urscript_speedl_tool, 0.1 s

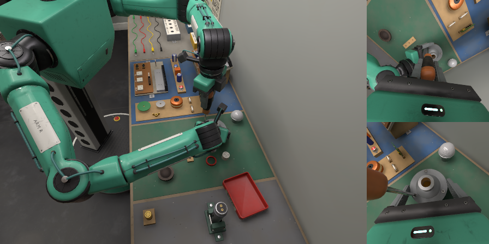R 121 644 477, 23 71 66, 94 1 -34, 98. L 81 489 474, 1 100 1, 60 -1 80, 29. Base. Camera 1497, 0 78 62, 100 0 0

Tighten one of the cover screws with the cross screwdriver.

speedl(in_tool([0.000, 0.000, 0.000, 0.00, 0.00, 0.00]), a=5) # right
rq_move(52) # right
speedl(in_tool([-0.009, 0.006, -0.039, 0.02, -0.01, -0.81]), a=5) # left
rq_move(255) # left
set_base([0.000, 0.000, 0.00])
